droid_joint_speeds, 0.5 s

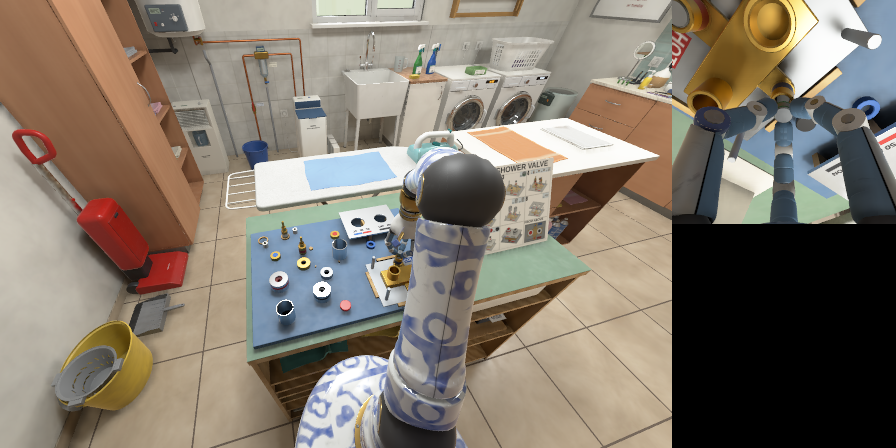R joints 25 26 -1 102 1 53 -41, 471 -196 83, -1 0 -100, 97 25 -1, 14, tips 0 -15 146, 13 7 147, -13 7 147. Torso joints 507. Base. Camera 20 130 686, 71 -18 -68, -25 -97 0

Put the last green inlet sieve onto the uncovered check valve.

[0.00, 0.01, 0.00, 0.01, 0.00, -0.03, 0.00, 1.00, 0.000, 0.000, 0.000, 0.004, -0.002, 0.001, 0.000, 0.000, 0.000, 0.000, 0.000, 0.000, 0.000]
